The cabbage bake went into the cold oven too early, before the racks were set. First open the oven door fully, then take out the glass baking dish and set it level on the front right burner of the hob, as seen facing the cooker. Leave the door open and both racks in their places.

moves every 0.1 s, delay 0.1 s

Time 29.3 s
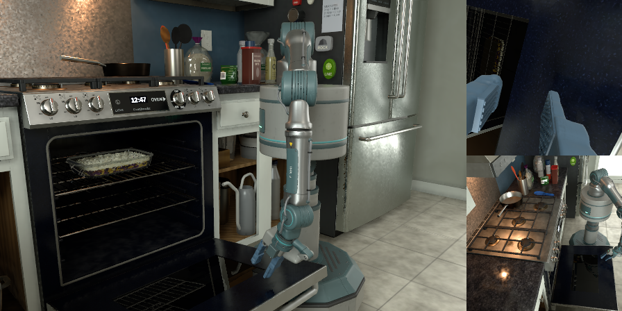C512 R522660548468589532562546437044e546509547

R462466521505500504500
R458466523506500506505
R456466523506500506500
R456466523506500506505
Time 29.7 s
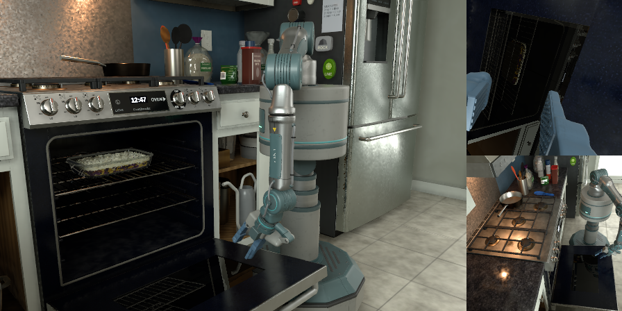C512 R506647557462584538560553440054e534498545

R455467523506500506500
R455467523506500507506
R455466523506500507500
R455466523506500507505
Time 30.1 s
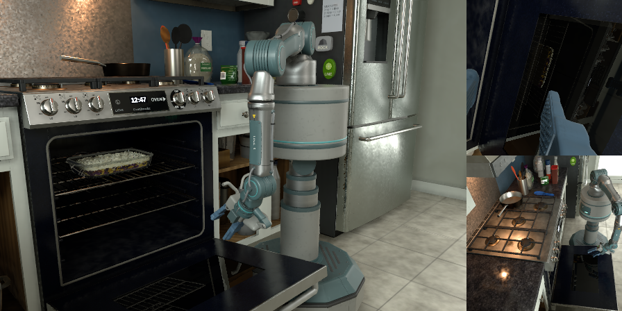C512 R488634566456578544555562444065e521488548

R455466522506500507500
R455466522506500507505
R456466523506500506500
R455466523506500506505
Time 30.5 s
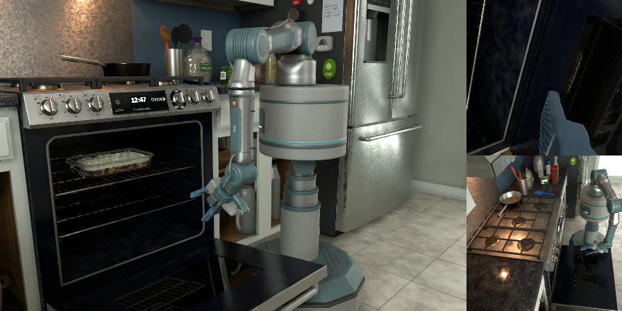C512 R469620575450571550550570449075e508480553

R455466523506500506500
R456466523506500507505
R456466522506500507500
R456466522506500506505
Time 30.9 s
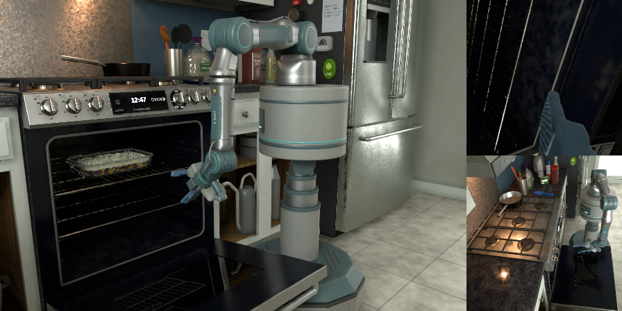C512 R451607584445563555544578455085e496472561

R456466522506500506500
R456467523506500506500
R457470524506500506500
R458473525505500506500
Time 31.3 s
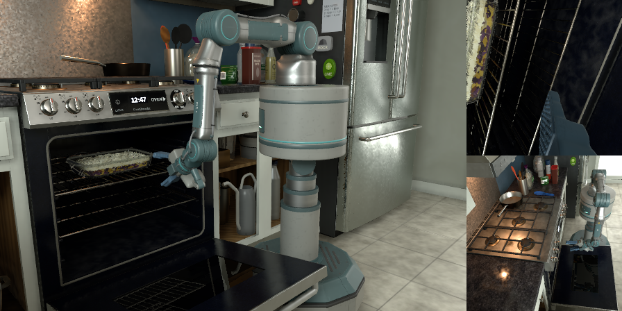C512 R433594594441554560538584462090e487466570

R461480527504500505500
R463487529504500504500
R465494530503500503500
R468499530502499503500
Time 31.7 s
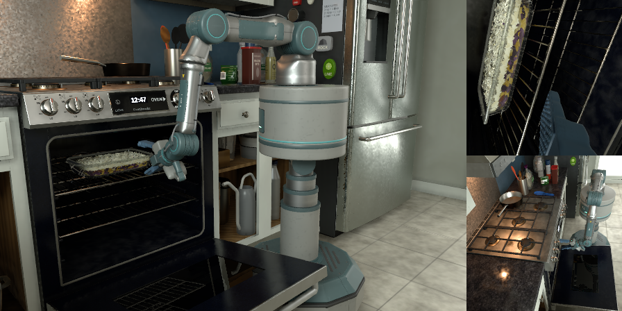C512 R417589605439548563534588466090e478466580

R474502527
R479502522501500502500
R485501515
R491500510
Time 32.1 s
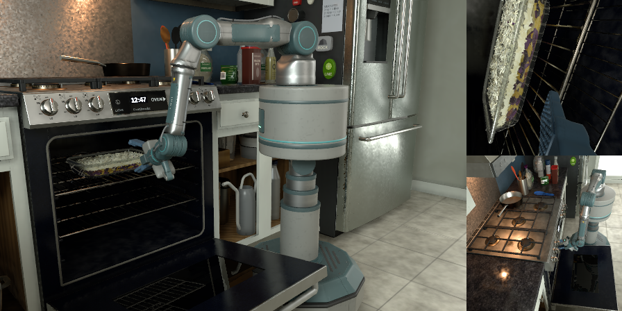C512 R407590614438546563532589467090e473469588

R497499506
hold
hold
hold
hold
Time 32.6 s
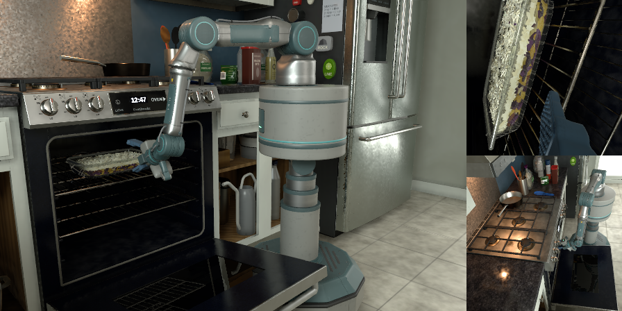C512 R406590616437545563532589467090e472470589

hold
R501498501
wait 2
R501498500
hold
R501498501500500500495
R498500504
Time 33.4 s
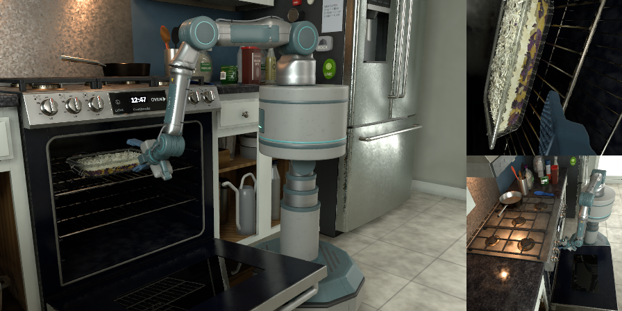C512 R406590615437545563532589468090e472469589

R494501508500499500491
R489503513
R484503518499499500495
R481504521
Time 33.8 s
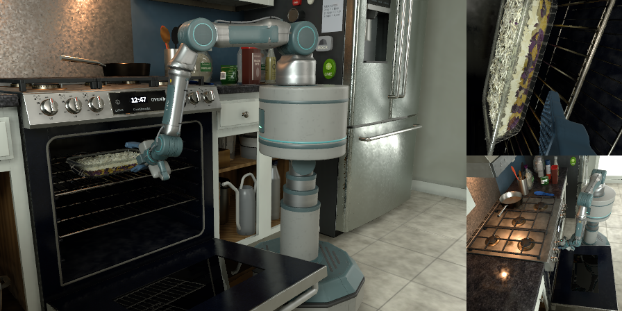C512 R402591620437546563532589468076e470471593

R480505523
R481505521500499499500
R483504520
R485502516
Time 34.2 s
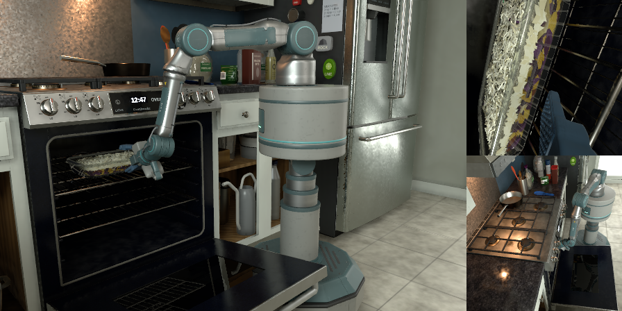C512 R394594629437547562534588468076e466474601

R488502513
R491501510
R493501509499500500500
R495500507
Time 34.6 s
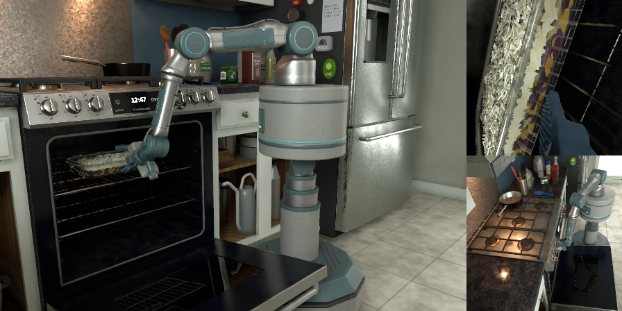C512 R389595633437547562534588467076e465476605

R497499505
hold
hold
R499498502500500501460
R499498502500500501460
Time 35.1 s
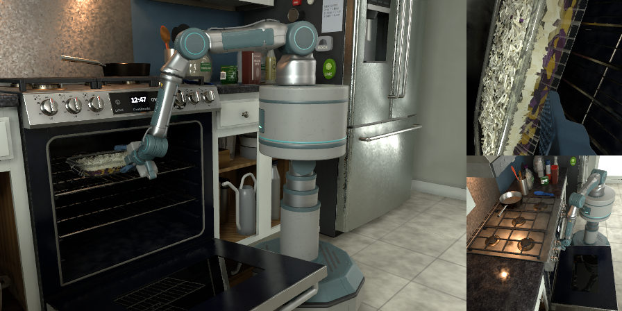C512 R389595634437547562534588467076e464476606

R499498502500500501460
R499498502500500500460
R499498502500500500463
hold
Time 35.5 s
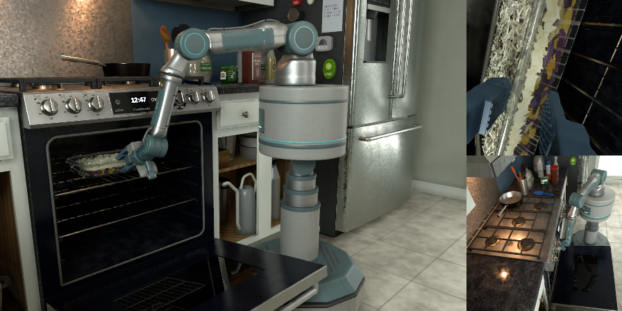C512 R389595634437547562534588467031e464476606

hold
R500499502501499501500
hold
hold
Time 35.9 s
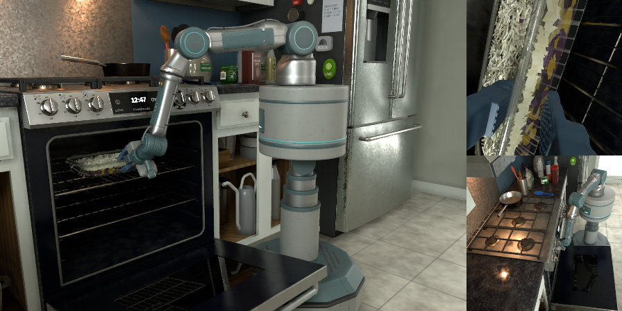C512 R389595634438549561534587466028e464476606

R501498501
R502496500502499502500
R504493498503499503500
R506489495505499504500
R507485493506500505500
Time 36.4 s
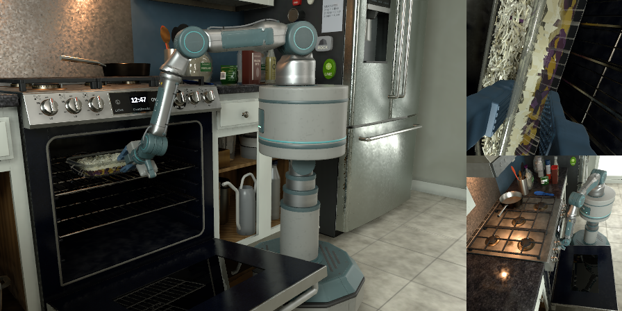C512 R390595634437549561534587466028e464475606

R506480492506500506500
R507479492507500506500
R506476492508500507500
R506478493508500508500
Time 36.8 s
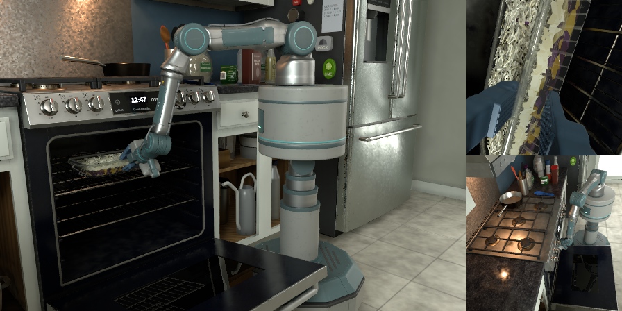C512 R393592630437547562533588467027e466471602

R505475494508500509500
R504478495508500509500
R502481497
R501488500508500509500
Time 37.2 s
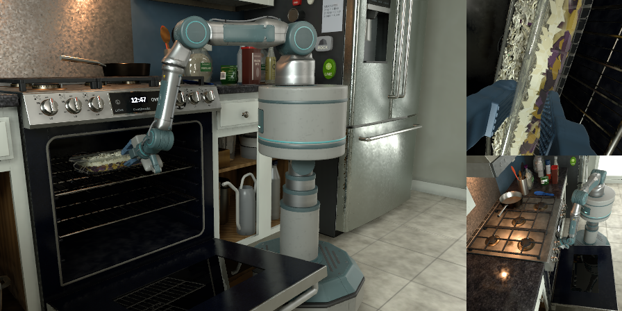C512 R395586628436545562532589468028e467467600

hold
hold
R499490501511500510500
R499490501512500512500
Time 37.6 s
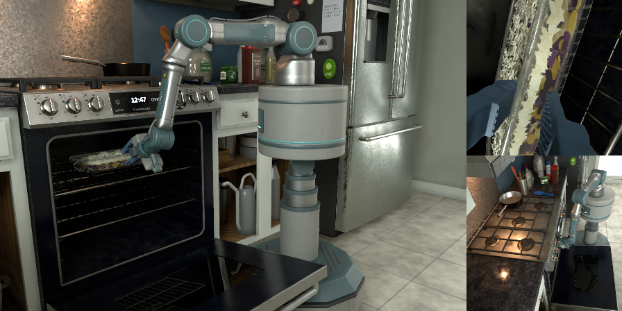C512 R395586628436545562532589468028e467467599

R500490501512500512500
hold
hold
R500490502508500509500
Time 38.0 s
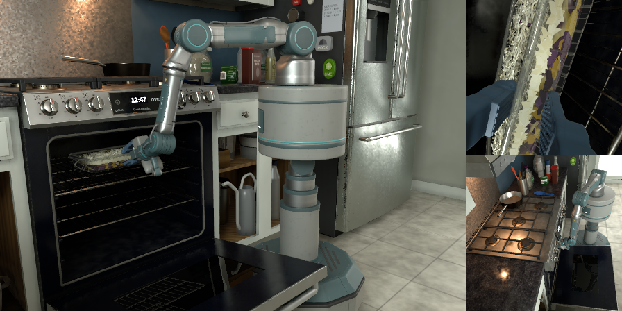C512 R395586627434540564529592473028e467470599

R499490502509500510500
R501491500510500510500
R505490496
R511490490
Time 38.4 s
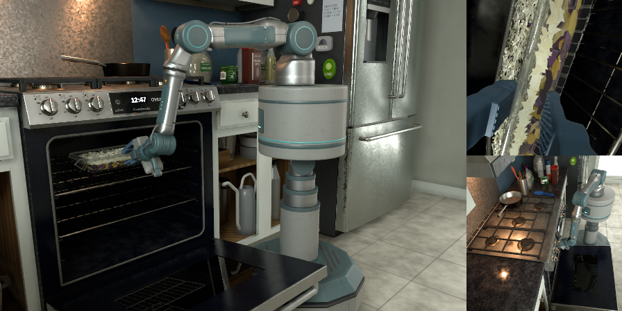C512 R395586627434537565527593474028e468471597

R517490484
R523489478
R530490471
R535490466
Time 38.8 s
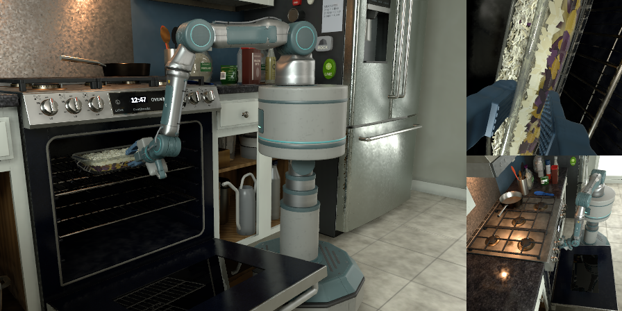C512 R403586619434537565527593474028e472470589

R538491463507500508500
R540490462
R541490462
R541490463
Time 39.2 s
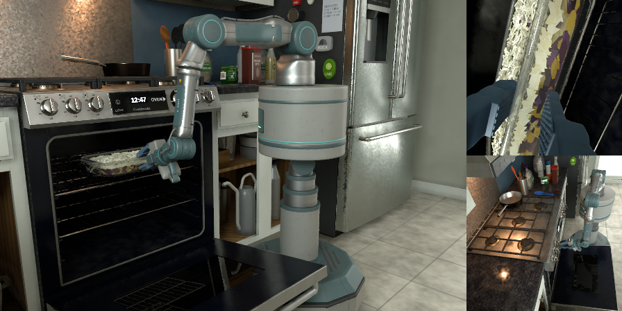C512 R419586603434538565526593473028e482468574

R540491462508500507500
R540490463
R541488464
R540483466
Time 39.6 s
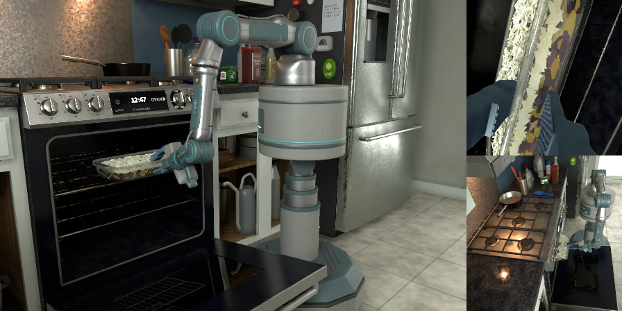C512 R435585587435538566527592473028e495467561

R540478469
R539471472
R539465475508500508500
R537459479
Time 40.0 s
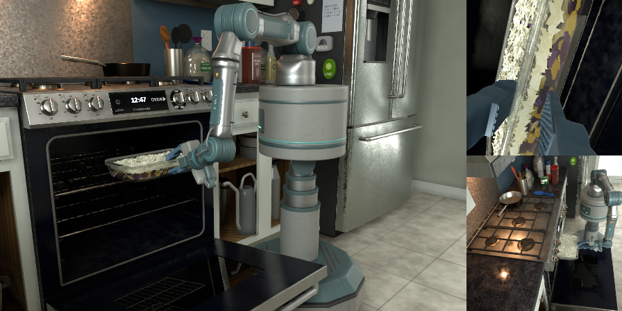C512 R451579573435539565527592472028e509460552

R535455484
R531450489
R527447494
R523444501
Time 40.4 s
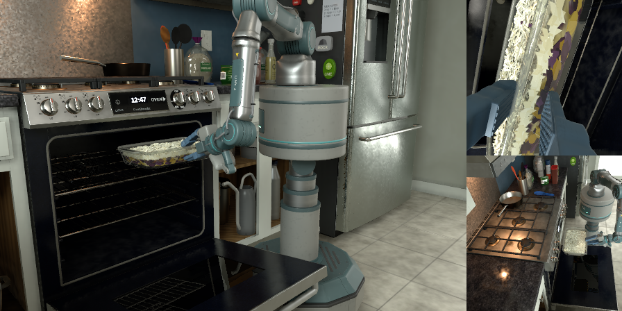C512 R464563565435539565527592472028e520445550

R520441507
R516438511
R513437514
R511436515
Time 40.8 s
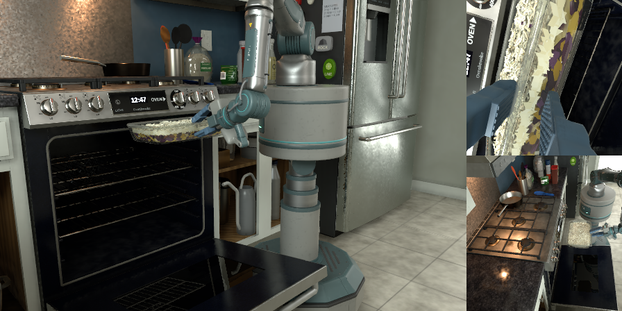C512 R472543566435539565527592472028e527425555

R510436516
R509437518
R506438521
R503439524
